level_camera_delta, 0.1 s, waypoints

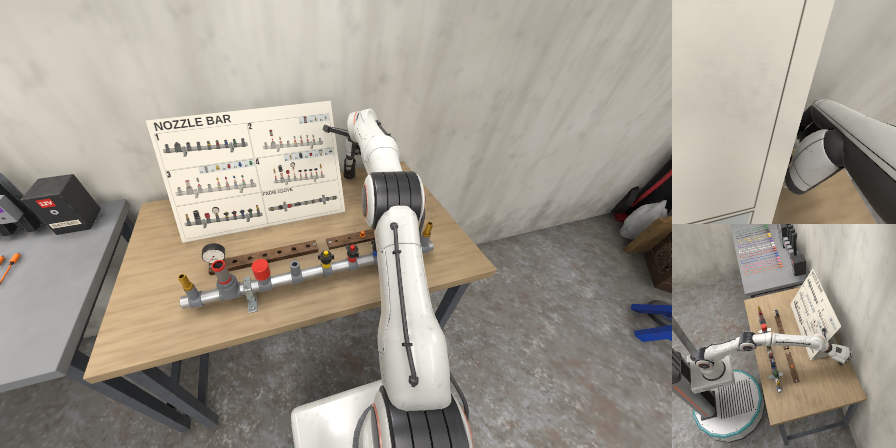R 59 594 976, -13 98 18, 24 -14 96, 24, tips 22 35 177, 22 99 178, 9 62 92, -14 58 82, -31 59 74. Base. Camera 681, 0 70 72, 100 0 0

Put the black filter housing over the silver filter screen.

R501497493500500500486t501513497i502487497m500502497r500502497l500500499 B500500500
